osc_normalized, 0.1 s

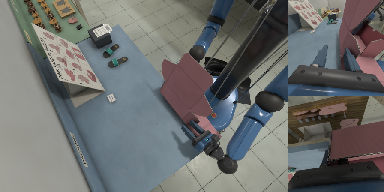R 440 -92 818, 53 1 -85, -1 100 0, 13. L 543 154 871, 7 -98 -20, -95 0 -31, 47. Base. Camera 821 230 1657, -21 -38 -90, -84 54 -3

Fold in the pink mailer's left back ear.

[0.000, 0.000, 0.000, 0.000, 0.000, 0.000, 1.00, -0.043, -0.052, -0.012, 0.000, 0.000, 0.000, -0.02, 0.000, 0.000, 0.000]
